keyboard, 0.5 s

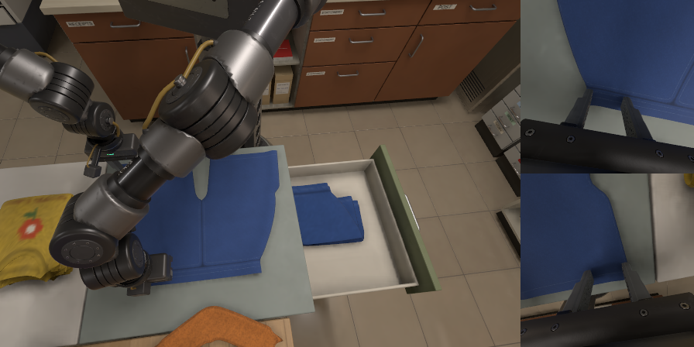R -338 652 352, 0 100 0, -99 0 -11, 45. L -218 652 73, 0 100 0, 99 0 12, 45. Base. Camera 1523, 2 89 46, 100 -3 0

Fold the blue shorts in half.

R> f5 s1 L> f6
